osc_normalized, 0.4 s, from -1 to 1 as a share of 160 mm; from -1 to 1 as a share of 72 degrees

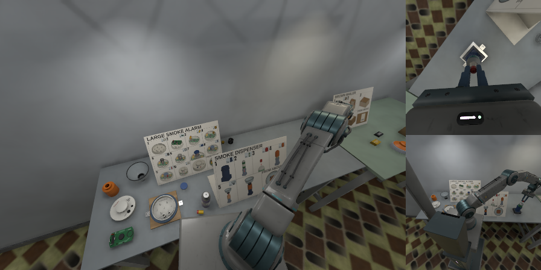R 461 -517 194, -12 8 -99, 49 87 1, 15. Base. Camera 4 143 805, 70 -6 -72, -9 -100 0

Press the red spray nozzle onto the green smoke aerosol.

[-0.002, 0.003, -0.077, 0.000, 0.000, 0.000, 1.00, 0.000, 0.000, 0.000]
